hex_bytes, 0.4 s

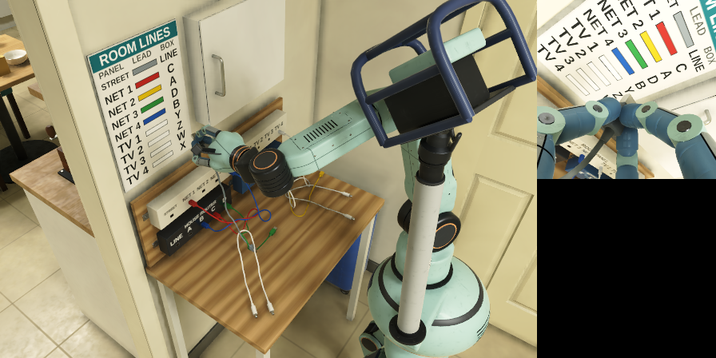R -164 615 874, -66 18 72, 58 -48 66, 5, tips 0 -14 145, 2 1 145, -13 8 145. Base. Camera 1200, 0 64 76, 100 1 0

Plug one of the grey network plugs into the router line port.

800800800800800800FFF800800800800800800800800800800800800
